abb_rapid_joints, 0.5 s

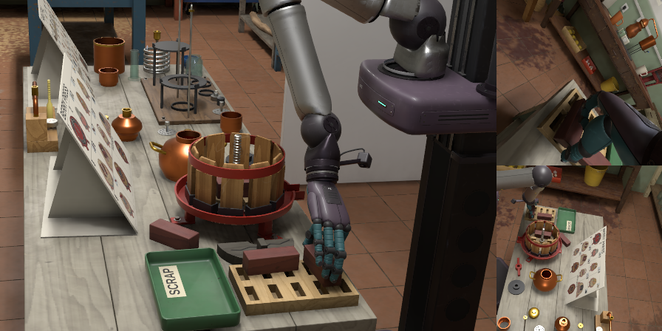R joints 2 69 37 121 -2 -18 -93, 331 280 54, 24 -1 -97, -17 99 -5, 67, tips 16 -7 124, 20 32 78, 4 118 124, -13 114 119, -30 108 100. Torso joints 772. Base. Camera 832 1543 799, -25 -89 -39, -97 24 6
MoveAbsJ [2.0,68.8,36.7,120.8,-2.2,-18.1,-93.2], vmax, fine, tool0;
g_MoveTo 66.8;
Set_thumb [16.2,-6.7,124.2];
Set_index [19.6,32.1,78.3];
Set_middle [4.2,118.1,123.6];
Set_ring [-13.1,114.0,119.2];
Set_little [-30.0,108.0,100.0];
Set_torso [772.5];
Set_base [0.0,0.0,0.0];

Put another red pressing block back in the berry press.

g_MoveTo 42.5;
Set_thumb [16.7,5.7,124.8];
Set_index [19.6,31.8,79.0];
Set_middle [2.9,87.0,126.8];
Set_ring [-13.2,114.2,118.9];
Set_little [-30.0,107.9,100.0];
Set_base [0.1,0.0,0.0];
